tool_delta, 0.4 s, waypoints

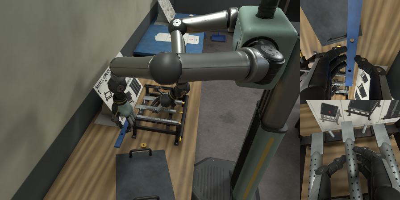R 22 855 1003, -61 77 18, 28 0 96, 19, tips 0 -16 143, 23 17 145, 0 21 147, -23 11 145. L -121 754 761, 7 100 -2, -97 7 24, 17, tips 0 20 144, 23 -15 146, 0 -15 146, -23 -14 146. Base. Camera 933, 0 62 79, 100 1 0

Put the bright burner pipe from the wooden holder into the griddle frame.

R495500496500499500485t500536478i500477490m500470486r500484492 L500500499500500500486t500463479i500526486m500517493r500526487 B500500500
